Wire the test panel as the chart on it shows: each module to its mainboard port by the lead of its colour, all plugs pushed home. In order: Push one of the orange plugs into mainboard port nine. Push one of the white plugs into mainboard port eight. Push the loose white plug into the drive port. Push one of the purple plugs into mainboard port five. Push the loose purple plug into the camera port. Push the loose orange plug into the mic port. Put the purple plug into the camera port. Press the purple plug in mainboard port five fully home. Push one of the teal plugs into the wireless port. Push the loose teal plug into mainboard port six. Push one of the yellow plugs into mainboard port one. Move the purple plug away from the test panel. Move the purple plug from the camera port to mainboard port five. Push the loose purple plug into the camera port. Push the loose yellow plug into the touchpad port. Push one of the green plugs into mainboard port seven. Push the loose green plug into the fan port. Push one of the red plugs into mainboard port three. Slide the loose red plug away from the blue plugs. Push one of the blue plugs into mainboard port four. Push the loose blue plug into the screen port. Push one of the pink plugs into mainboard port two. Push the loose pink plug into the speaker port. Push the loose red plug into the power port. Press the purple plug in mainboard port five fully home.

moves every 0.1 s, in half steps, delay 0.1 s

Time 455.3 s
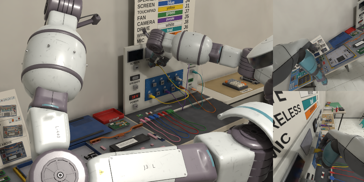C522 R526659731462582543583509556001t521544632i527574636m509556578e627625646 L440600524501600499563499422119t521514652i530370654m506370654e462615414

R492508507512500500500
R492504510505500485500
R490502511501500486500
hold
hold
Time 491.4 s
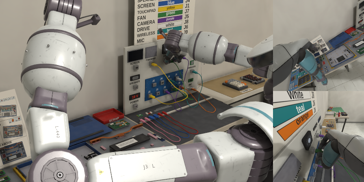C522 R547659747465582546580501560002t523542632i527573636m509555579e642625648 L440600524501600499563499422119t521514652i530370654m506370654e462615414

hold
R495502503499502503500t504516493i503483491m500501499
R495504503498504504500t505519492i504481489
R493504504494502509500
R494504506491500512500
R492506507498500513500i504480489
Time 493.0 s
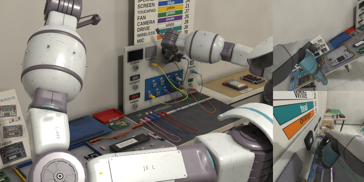C522 R546659748468584544582501558002t521543632i527573636m509556579e637624647 L440600524500600500563499422119t521514652i530370654m506370654e462615414

R490506511489500513500
R490506506501498506500
R488506507513498499500
R488506507512498497500
hold
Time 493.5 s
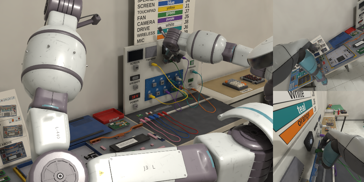C522 R545659748464581545581504558002t521543632i527573636m509556579e639625648 L440600524500600500563499422119t521514652i530370654m506370654e462615414

hold
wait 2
R493504504t504514494i503484491
R498502501t501505498i501494497
R497502499499500498500t499500500i499500500
R498500497t499499500i499501500
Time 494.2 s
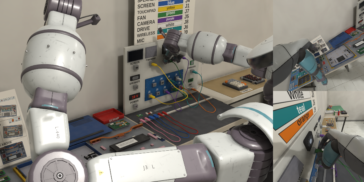C522 R546659748464581546581503558003t522542632i527573636m509556579e640625648 L440600524501600499563499423119t521514652i530370654m506370654e462615414

R504498491t500499500
R511492484t501500500
R521482473t500499499i500500499e534488503
R528474465t500495499i500505499m500500501e548482501
R534478456t501495500i500506499m500499507
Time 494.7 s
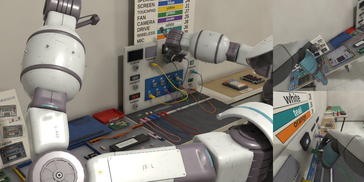C522 R549657744464581546581503558005t521540632i526575636m509556579e644624648 L439600525501600499563499423119t521514652i530370654m506370654e462615414

R537488449t502497502i500504500m500498509
R542490442500496500500t502500502m500498509
R548492433499490498500m500500507e584498496
R557500424497486499500e595498491
R559508415497484499500t501502500i500498500m500501503e599504486
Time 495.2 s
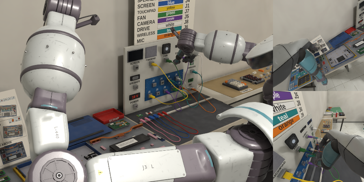C522 R562654726462581544578502563010t524537634i526580636m509554591e668623648 L439600525501600499563499422119t521514652i530370654m506370654e462615414

R557522412499484498500t500505500i500495500e601510481
R552538412499482498500t500504500i500495500e594514478
R547550415497482499500t500503500i500495500e586516476
R543562420497482499500t501502500i501495500e576520475
R535570430497482499500t501502500i501494500e569520475
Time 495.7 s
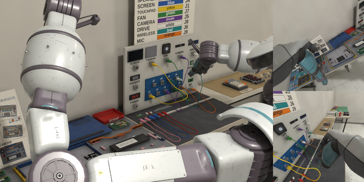C522 R574662704456581539568501573003t524541634i527574636m509555592e689626643 L439600524501600499563499422119t521514652i530370654m506370654e462615414

R530582437497482499500t500503500i501494500e555522476
R520594448497484499500t500504500i501494500e546522479
R511602461499484498500t499504500
R502604473499482498500t500504500
R498606485500482500500t500505500
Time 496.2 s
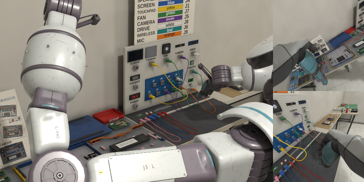C522 R580687689452582531556501583000t524546634i528566636m509555592e703633638 L439600524501600499563499422119t521514652i530370654m506370654e462615414

R489606497500482500500t500505500e502526496
R478600511500484500500t500501499i500498499e486524504
R457578538498484501500t500501498i500497498m500500498e471526510
R441556561500484500500m500499496e452524517
R430532573501482502500e441514522
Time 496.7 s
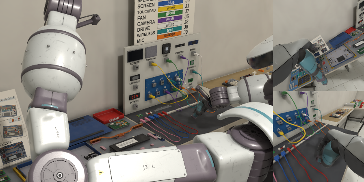C522 R571713695448582522540501591000t524548633i528565635m509555591e698642639 L440600524500600499563499422119t521514652i530370654m506370654e462615414

R425516573501482502500m500500497e436510522
R425504565500484500500t500497500i499504500m500500499e435508521
R425496550502484499500t500488502i498514501m500500503e434504519
R431496533503484501500t500483500i497520500m500499504e446502514
R438498521501486502500t500485500i498517500m500500503
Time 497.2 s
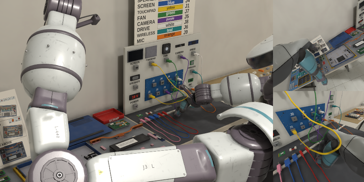C522 R553716709446583514526501597002t524541634i527574636m509554590e684644643 L439600525501600499563499422119t521514652i530370654m506370654e462615414

R450498514501490502500m500501502
R461496509501494502500
R480498505
R492498502
hold
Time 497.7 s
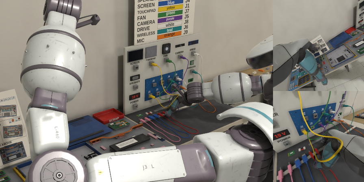C522 R542716711444582510519501598021t524530633i525587635m509555593e674645645 L439600525501600499563499422119t521514652i530370654m506370654e462615414

hold
R496508505502498499500
R492516510t500501500i500499500
R492518510
R496514505
R503506505503500501500
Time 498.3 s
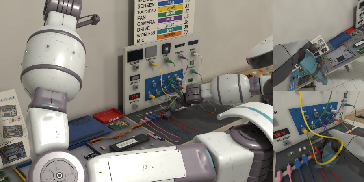C522 R541719713444583510518501598020t524530633i525586635m509555593e672647645 L439600525501600499563499423119t521514652i530370654m506370654e462615414

R510502508505502501500
R516500511504508500500e504496500
R521500511502514499500
R523500512502520499500
R525502511503522501500
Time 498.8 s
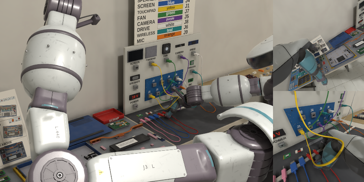C522 R544719715445582515524498597020t524530633i525586635m509555593e673646645 L440600524501600499563499422119t521514652i530370654m506370654e462615414

R527502509503524501500
R526502508502528499500
R521502504502528499500e485502502
R513500502500528500500
R502500496497530499500
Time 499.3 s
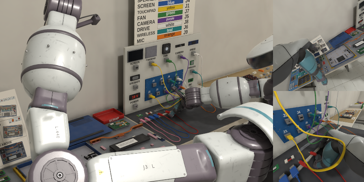C522 R552719718451581531548496587020t524530633i525586635m509555593e671649645 L439600525501600499563499422119t521514652i530370654m506370654e462615414

R492502491496530500500
R490502492496518500500
hold
R498500501500502500500
hold
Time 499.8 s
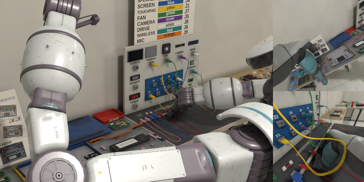C522 R551720717456582537562499578020t524530633i525586635m509555593e665651645 L439600525501600499563499422119t521514652i530370654m506370654e462615414

R500500500
hold
R500500500499502498500t500501500i500498500
R496500498499508498500t501504500i501495500
R490500492500516500500
R487502489500520500500t500504500i500495500e463504501
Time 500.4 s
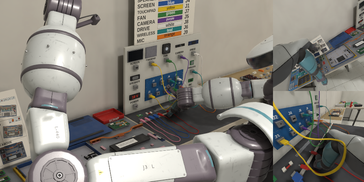C522 R551719717457582538565499576017t524532633i525584635m509555593e664651645 L440600524501600499563499422119t521514652i530370654m506370654e462615414

R486502492500520500500i500497500e459502502
R485502498499522498500t500502500
R485504502499524498500t500502500
R486504504t500499499i500498499
R491504505t500502498i501495498m500500497
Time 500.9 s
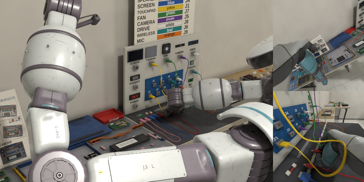C522 R547720716466582546579499561010t524537633i526579635m509555593e650653645 L439600524501600499563499423119t521514652i530370654m506370654e462615414

R498500504500502500500t500501500i500501500m499500500
Rt500501500i500499500
Rt500500501i499503501m500500502
R500502500t500501501i500499501
Rt500504501i500496501
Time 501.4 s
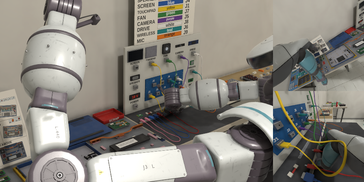C522 R547720717466582546580499560008t524537633i526577635m508555593e650653645 L440600524501600499563499422119t521514652i530370654m506370654e462615414

Rt500505500
Ri501495500
Rt500503500i501495500
Rt500503500i501495500
Rt500499500i500499500
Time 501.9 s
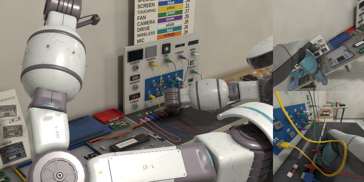C522 R547720717467582546580499560001t524542633i527572635m509555593e650653645 L440600524501600499563499422119t521514652i530370654m506370654e462615414

Rt501504498i501495498m500500498
R498502501t501510495i501490495m500499496
Rt501513494i502488493
Rm500500496
Rt502512495i502489494m500500496
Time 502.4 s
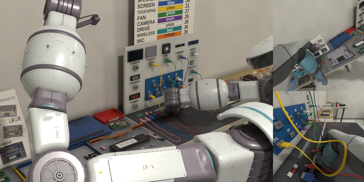C522 R547720717466582546580499560000t524544632i527569635m509554589e650653645 L439600524501600499563499422119t521514652i530370654m506370654e462615414

Rm500500496
Rm500500496
hold
Rm500500496
hold
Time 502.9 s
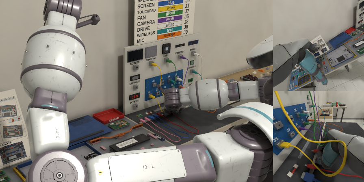C522 R547720717466582546580499560000t524544633i527569635m509554584e650653645 L439600524501600499563499422119t521514652i530370654m506370654e462615414

R500500500m500500497
R500498500m500501498
R500496500
R502492499
R503488498
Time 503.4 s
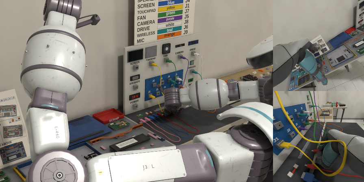C522 R547720717466582546580499560000t524544633i527569635m509555580e650653645 L439600525501600499563499422119t521514652i530370654m506370654e462615414

R508482498500502500500
R511476498499504498500
R513468502499504498500e508480505
R511460507500504500500e506476506
R504454519500506500500e496478505
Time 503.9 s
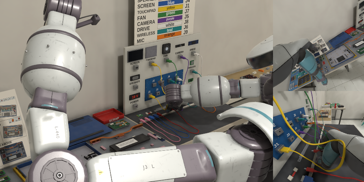C522 R549714716468582547581498558000t524544633i527569635m509555580e652651646 L439600525501600499563499422119t521514652i530370654m506370654e462615414

R494456532e481478504
R479470543499504498500
R469484549499506498500
R465496547
R467498541
